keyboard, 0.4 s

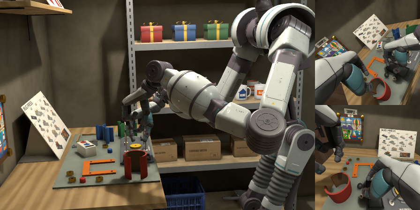R -96 490 1573, -9 90 -43, -98 0 21, 16, tips 21 33 153, 23 83 155, 9 54 93. L -98 403 1457, 0 100 0, 93 0 -36, 14, tips 21 -34 153, 23 -83 155, 9 -54 92. Base. Camera 623, -1 22 98, 100 3 0

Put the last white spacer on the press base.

R> d6 f48 s15 e3 L> f1 x1
